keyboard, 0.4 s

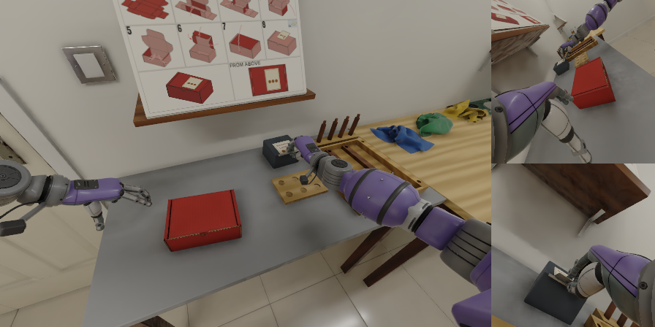R 174 444 561, -20 74 64, -22 -67 71, 0, tips 15 42 123, 24 54 125, 7 55 124, -10 41 60. L -315 424 277, 9 99 7, -81 11 -58, 96, tips 15 13 123, 24 -106 124, 6 -107 126, -10 -40 66. Base. Head -15 42. Camera 531, 0 67 74, 100 0 0

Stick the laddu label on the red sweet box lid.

R> r28 thumb 1 5 -3 index 0 -1 0 middle 0 -4 -2 ring 0 1 -1 L> x1
